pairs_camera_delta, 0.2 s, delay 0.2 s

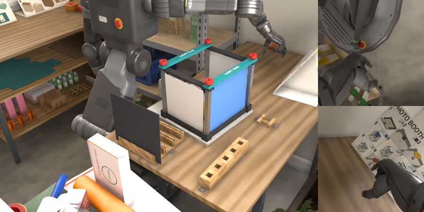R 574 -256 1668, 5 83 56, 97 11 -24, 50, tips 15 2 125, 15 91 125, 7 44 74, -10 40 66, -21 39 60. L -319 78 2137, -43 26 86, -61 -79 -7, 27, tips 15 -17 124, 15 -76 126, 7 -44 74, -10 -40 66, -21 -39 59. Base. Camera 1629, -5 -83 -56

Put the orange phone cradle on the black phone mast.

R: position x=+0 y=+0 z=+0 grip=-1 thumb thumb_x=+0 thumb_y=+0 thumb_z=+0 index index_x=+0 index_y=+0 index_z=+0 middle middle_x=+0 middle_y=+0 middle_z=+0 ring ring_x=+0 ring_y=+0 ring_z=+0 little little_x=+0 little_y=+0 little_z=+0 | L: position x=+0 y=+0 z=+0 rotation rx=-0.1 ry=+0.0 rz=+0.0 grip=-1 thumb thumb_x=+0 thumb_y=+0 thumb_z=+0 index index_x=+0 index_y=+1 index_z=+0 middle middle_x=+0 middle_y=+0 middle_z=+0 ring ring_x=+0 ring_y=+0 ring_z=-1 little little_x=+0 little_y=+0 little_z=+0 | base forward=+9 left=-1 turn_left=+7.0
